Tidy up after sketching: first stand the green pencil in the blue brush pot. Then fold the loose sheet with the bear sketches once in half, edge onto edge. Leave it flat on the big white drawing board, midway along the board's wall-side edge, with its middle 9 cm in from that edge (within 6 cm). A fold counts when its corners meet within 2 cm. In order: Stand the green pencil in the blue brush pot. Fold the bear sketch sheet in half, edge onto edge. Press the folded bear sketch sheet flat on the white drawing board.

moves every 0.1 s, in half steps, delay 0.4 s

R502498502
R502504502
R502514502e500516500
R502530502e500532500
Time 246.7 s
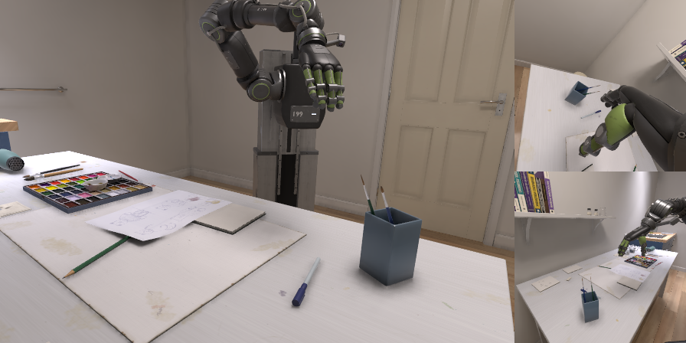C514 R537507429500600500518500402083t516498613i525600610m507602614r489602610l471598591e473454506

R502544502e500544500
R502554500e500546498
R502550500e500546500
R502546502e500544500
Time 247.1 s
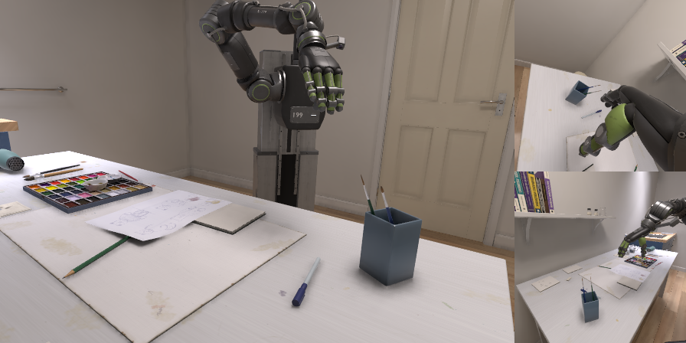C514 R537510429500600500518500402083t516498613i525600610m507602614r489602610l471598591e473457506

R502540502e500542500
R502538502e500542500
R502540502e500544500
R502542502e500544500
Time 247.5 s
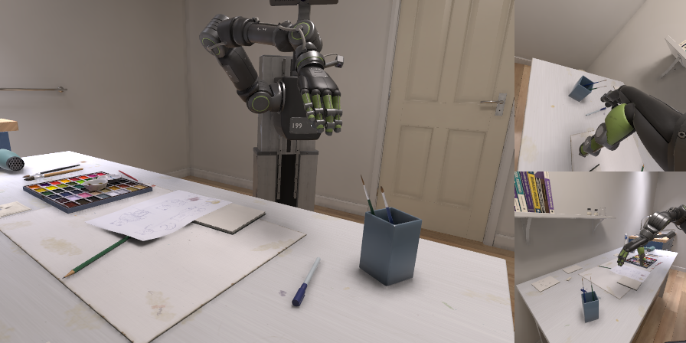C514 R537521429500600500518500402083t516498613i525600610m507602614r489602610l471598591e473466505

R502542502e500544500
R502534502e500542502
R502518502e500532502
hold
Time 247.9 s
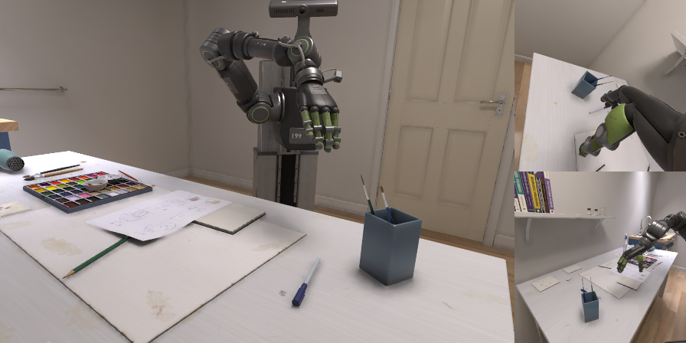C514 R537529429500600500518500402083t516498613i525600610m507602614r489602610l471598591e473475506

hold
hold
hold
hold
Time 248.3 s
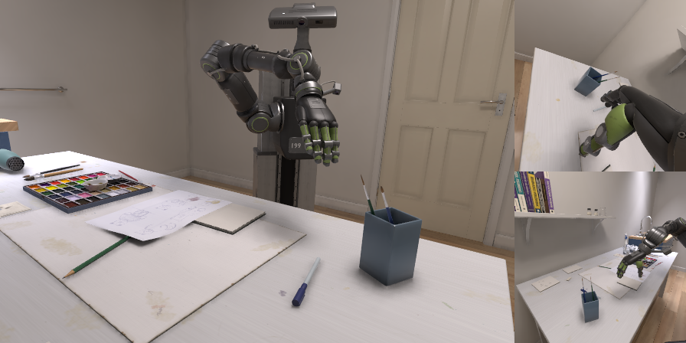C514 R537534429500600500519500402083t516498613i525600610m507602614r489602610l471598591e473482506

hold
Ri499500500m500494500r500499500
Ri496500500m499475496r499482503l500494503
Ri494500499m499454479r499455493l501471505
Rm500455464r499446470l503450490
Ri495500499m500474464r500464454l503453469
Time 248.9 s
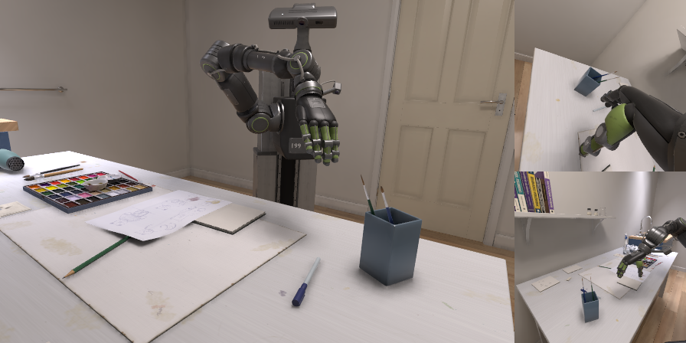C514 R537534429500600500518500402083t516498613i525600610m507602614r489602610l471598591e473481506

Ri498502499m500491477r500487462l502474464
Ri498503499m501498491r501500479l500494477
Rm500499495l500501490
R500500500500502500500t500503500i499496501m500500496r500500496l501500496
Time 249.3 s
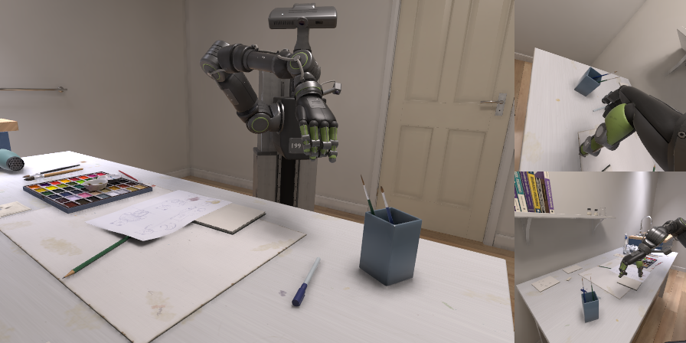C514 R537534429500600500518500402061t516498613i520598610m505554589r487551595l472559592e473481506

R484504490500510500500t500508500i499492499m500500497r500500498
R465506477500518500500t500511496i500490496
R445510465500528500500t501511491i501490490
R431512458498534502500t502512486i502490488
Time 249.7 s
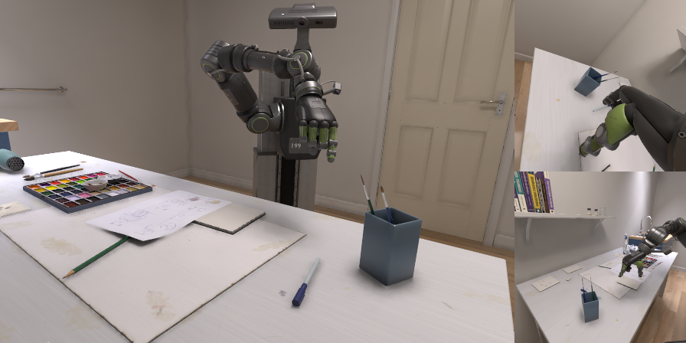C514 R537534429500600500518500402060t516498613i517599609m506550573r488546565l473544560e473481506

R425512456498538502500t502511487i502491492e500506494
R425512456498538500500t501511491i502491496e500508490
R425514458500538500500t500510496i501491499e502508488
R423514460500538502500t500510498i501495499e506506488
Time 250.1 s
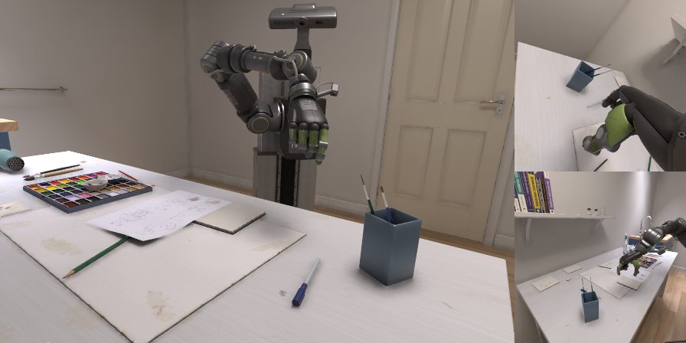C514 R528536423501600500503500400041t517511609i518586604m506550571r488546564l474544558e472482506

R423512464500538502500t500508499i501495499e506506488
R419512468498540502500t500499499i500498499l500500499e504508488
R419514472498540502500t501503498i501493498m500500498r500500498l500500498
R417514476500538502500t500499500i500498500m500500499r500499500l499500500
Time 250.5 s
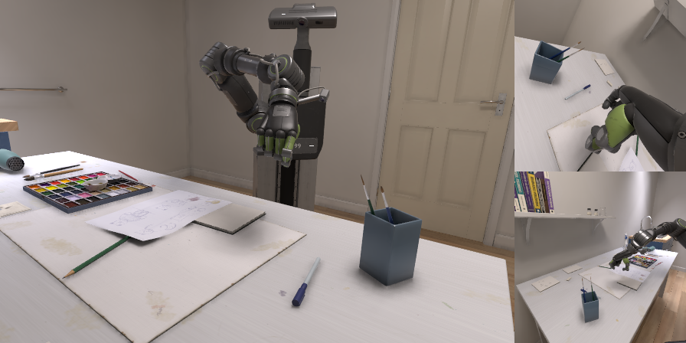C514 R513539414501600500477500403022t518524598i520574598m506550571r488546564l474544558e473483504

R416512478500538500500t500502501m500500501r500500501
R416512482498538500500t500501501i500500501m500500501r500500501l500500501
R414514486498538502500t501505498i501495498m500500499r500500499l501500499
R412512490500538502500t500501500i500501500m501500500r500501500l501500500e498520484
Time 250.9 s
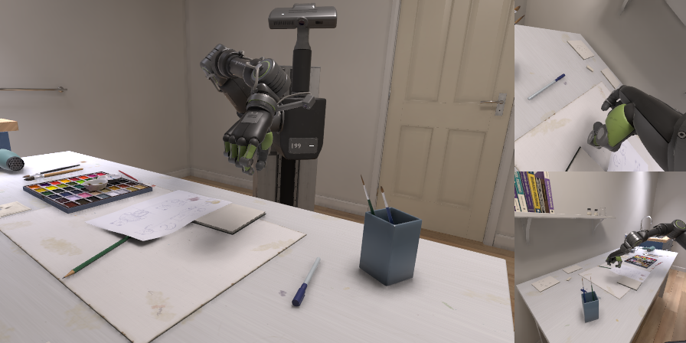C514 R495542408500600500451500413016t519528596i521569596m506550570r488546563l474544557e474485501

R414512492500538502500m500500501r500500501e496524482
R414514496500538500500t499499501m500500501r500500501
R414514500498538502500
R414512504498538502500
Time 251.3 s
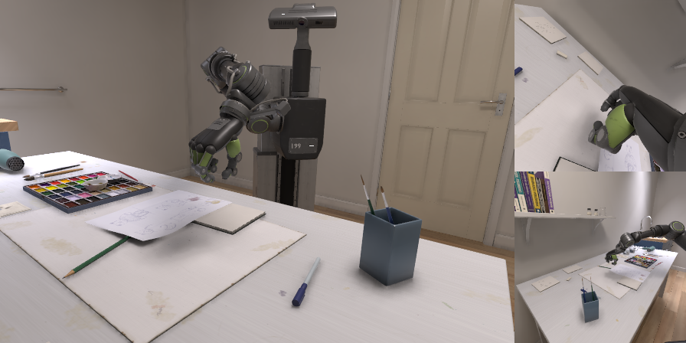C514 R477545404500600500429500429011t519531596i521567596m506550570r488546563l474544558e474488498

R416510506500538502500
R416512508500538500500
R422514510500538500500
R428518510500538502500
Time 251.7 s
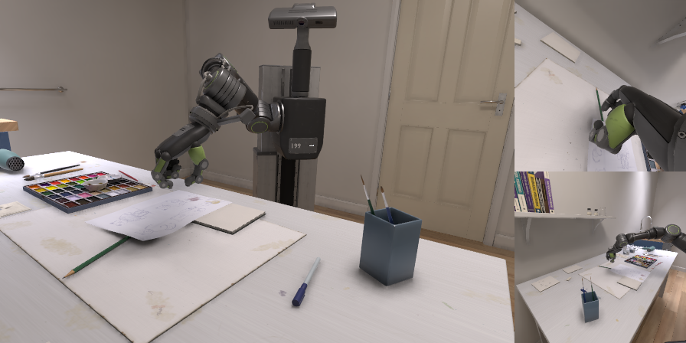C514 R459548403499600500413499451013t518530597i521570597m506550571r488546564l475544558e474492495

R436528509500530502500
R446542507500522502500
R466548505
R488544504
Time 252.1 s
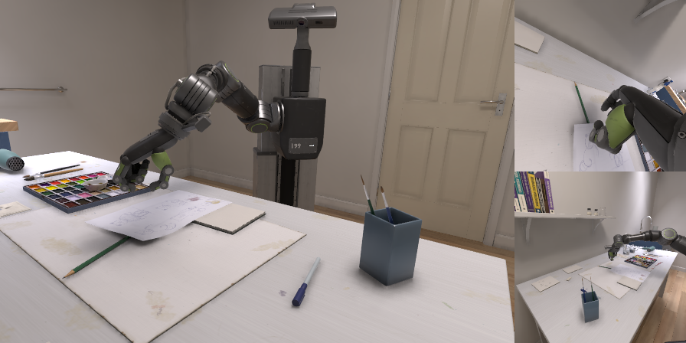C514 R442551404500600500403500476013t518530597i521570597m506550571r488546564l475544558e475500489

R500526502498500500500
hold
hold
hold
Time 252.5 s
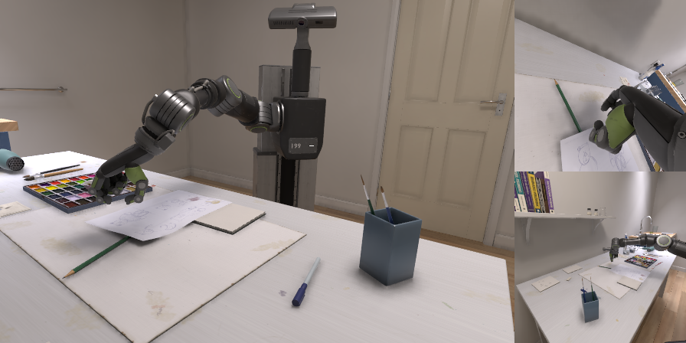C514 R433560405499600501401499489013t518531597i521570597m506550571r488546564l475544558e476507486

hold
hold
R504494504
hold
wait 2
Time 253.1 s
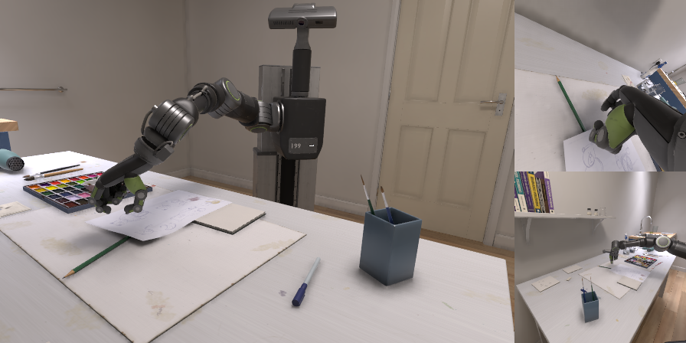C514 R433563405499600500401499489013t518531597i521570597m506550571r488546564l475544558e475507486

R500514498
R500532494
R498548488
R498552488
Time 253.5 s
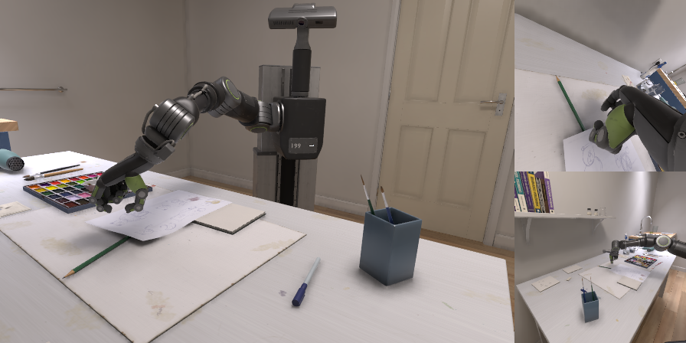C514 R433562406499600500401499489013t518531597i521570597m506550571r488546564l475544558e475507487

R500546492
R500532498
R500518500
R502512502
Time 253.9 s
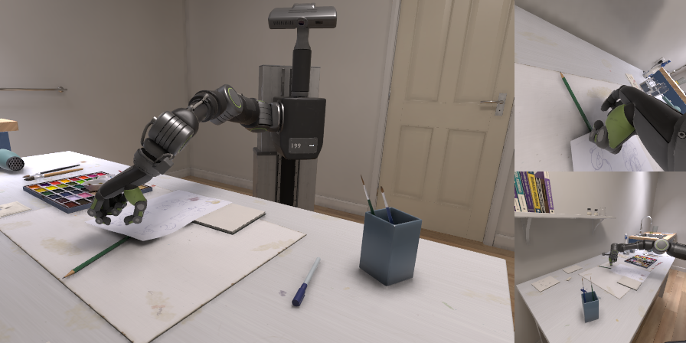C514 R432571403499600500401499490013t518530597i521570597m506550571r488546564l475544558e478515484

hold
hold
hold
hold
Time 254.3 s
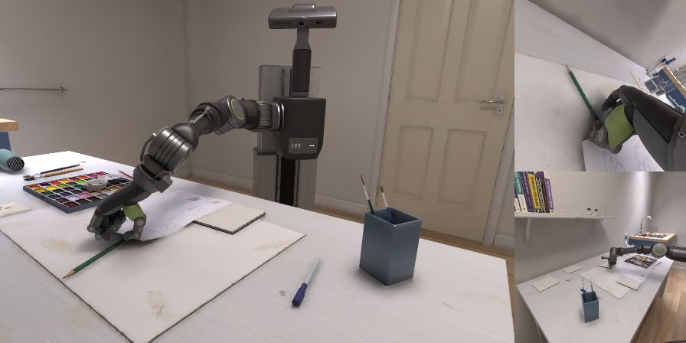C514 R432576403499600500401499489013t518530597i521570597m506550571r488546564l475544558e479519482

hold
hold
R500498502
R500502502
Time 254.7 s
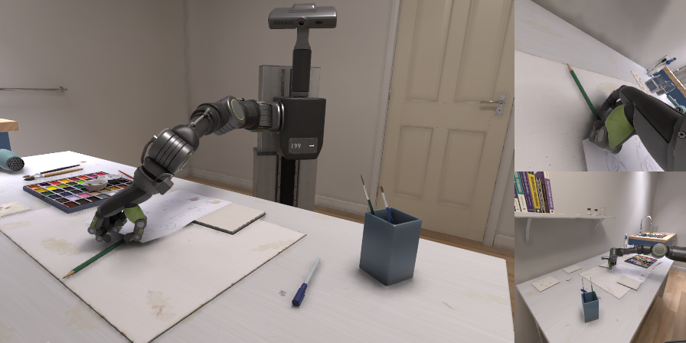C514 R432577403499600500401499489013t518530597i521570597m506550571r488546564l475544558e479519482

R502504502
R502504502
R502504502
R502506502
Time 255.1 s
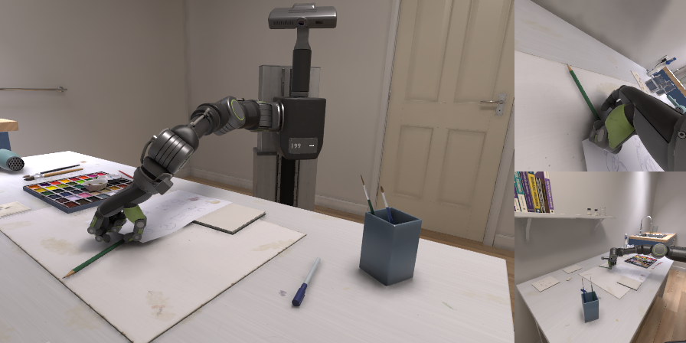C514 R432577403499600500401499490013t518530597i521570597m506550571r488546564l475544558e479520482

R502506502
R502506502
hold
R500506502
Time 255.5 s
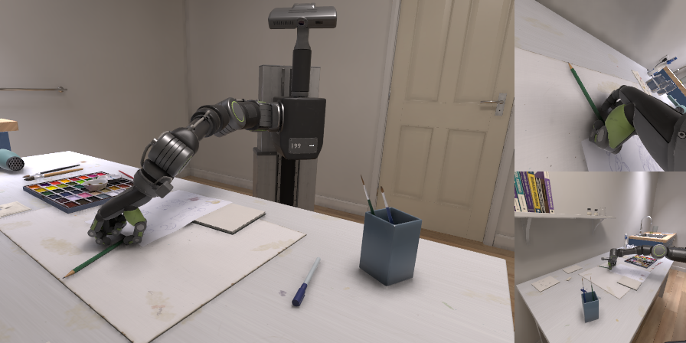C514 R432579403499600500401499489013t518531597i521570597m506550571r488546564l475544558e479521482

R500506502
Rt501499502
hold
hold
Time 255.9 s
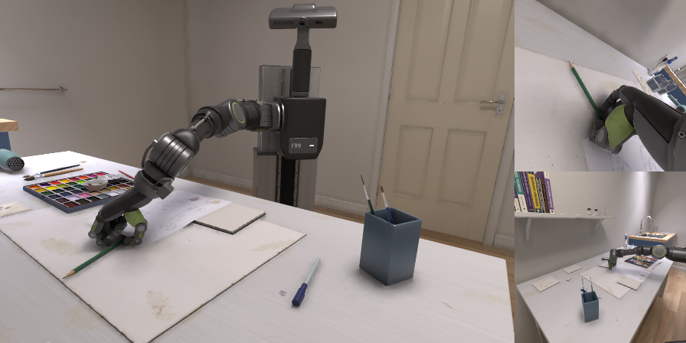C514 R432579403499600499401499489013t518531596i521570597m506550571r488546564l475544558e479521482

hold
hold
Rt500504501i500496500
hold
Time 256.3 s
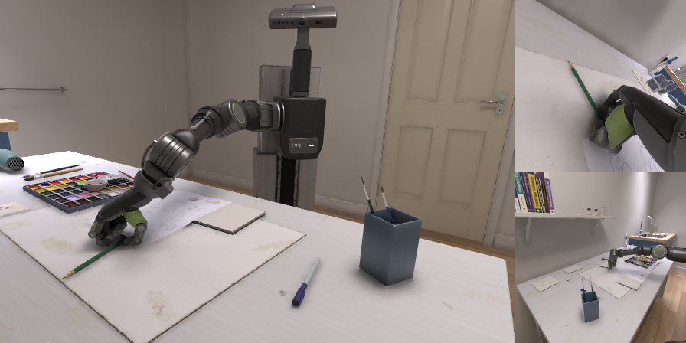C514 R432579403499600499401499489013t518531597i521571597m506550571r488546564l475544558e479521482

Ri500496500
Rt500503501i501495500
hold
Ri501495499
Rt500502501i500495499
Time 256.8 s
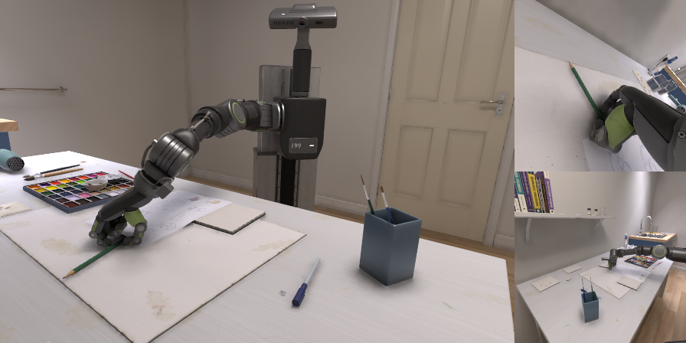C514 R432579403499600499401499489009t518533597i521567597m506550571r488546564l475544558e479521482

Ri500495499
Rt500502501i501495499
Rt500502501i501495499
Rt500502501i501495498
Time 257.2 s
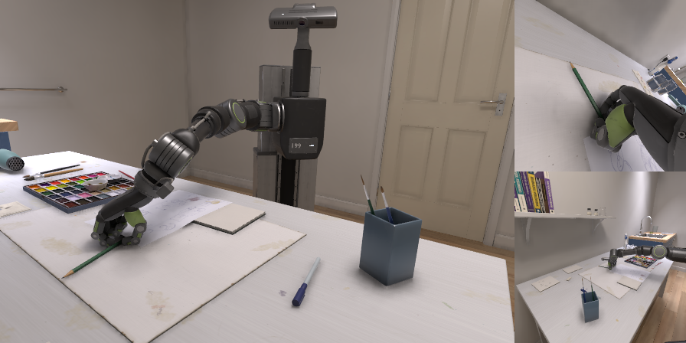C514 R432579403499600499401499489005t518535597i522563597m506550571r488546564l475544558e479521482

Rt500501500i500498499r500500499
R500508504t500503499i500497498m500500498r500500498l500500498
Rm500499497
Rr500500498
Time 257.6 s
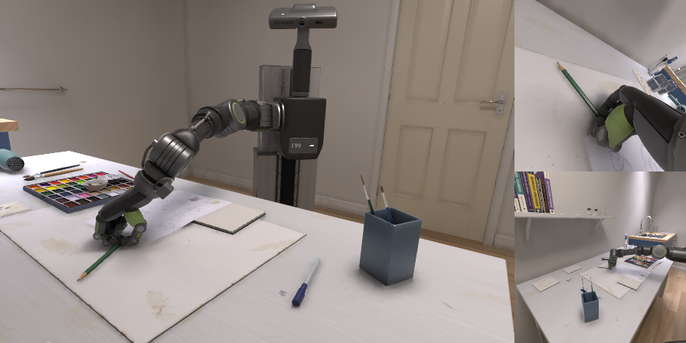C514 R432579403499600499401499489001t519537596i522557596m506550571r488546564l475544558e479521482

Rm500500497r500500498l500500498
hold
Rm500500497r500500498l500500498
hold
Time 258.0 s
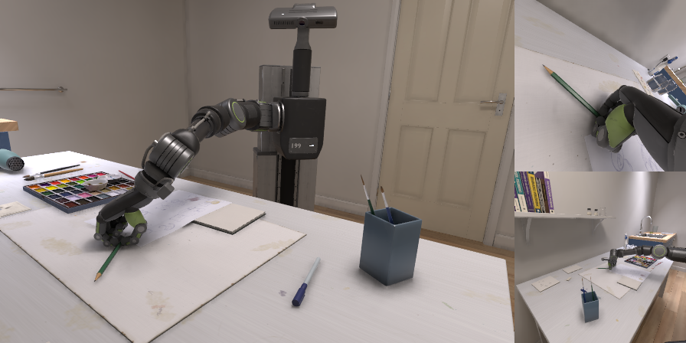C514 R433579403499600499401499489000t519537596i522557596m506550569r488546562l474544556e479521482

Rm500500498r500500498l500501499
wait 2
R500496502
R500490502
R500484502
R502476504
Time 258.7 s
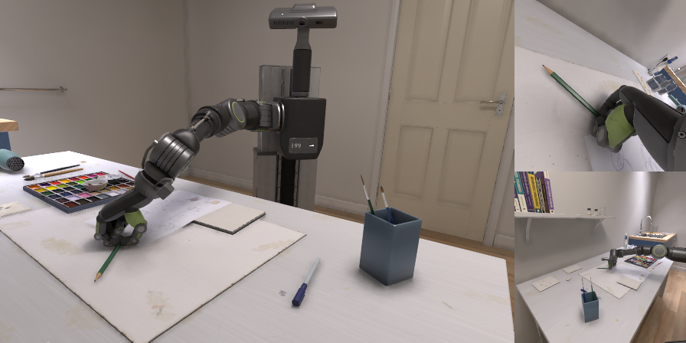C514 R433579403499600499401499489000t519537596i522557596m507550564r488546559l474544554e479521482

R500460504
R500452502
R500462502
hold
